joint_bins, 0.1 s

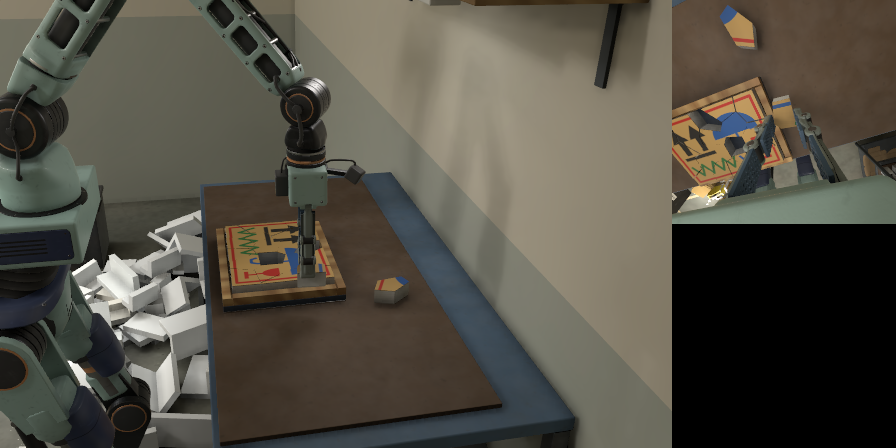R joints 11 31 -10 107 8 43 -22, 477 -159 122, 0 0 -100, -8 -100 0, 35. Torso joints 421. Base. Camera 320 -1149 683, 18 88 -44, 98 -20 1

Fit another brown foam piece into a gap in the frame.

115 125 121 135 134 125 163 58 128 128 128 128
